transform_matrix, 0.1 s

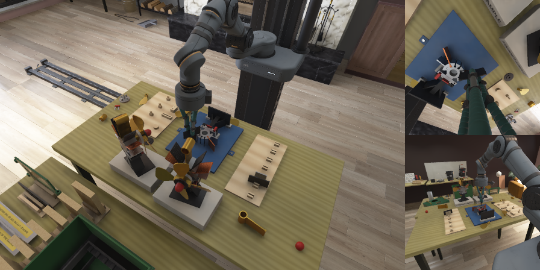R 649 -26 91, 0 -1 -100, 100 0 0, 7. Base. Camera 1177 339 745, -59 -35 -73, -52 85 1
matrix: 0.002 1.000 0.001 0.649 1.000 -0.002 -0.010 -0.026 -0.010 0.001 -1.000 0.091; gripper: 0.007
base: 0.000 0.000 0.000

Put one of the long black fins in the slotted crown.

matrix: 0.002 1.000 -0.009 0.648 1.000 -0.002 -0.014 -0.026 -0.014 -0.009 -1.000 0.085; gripper: 0.000
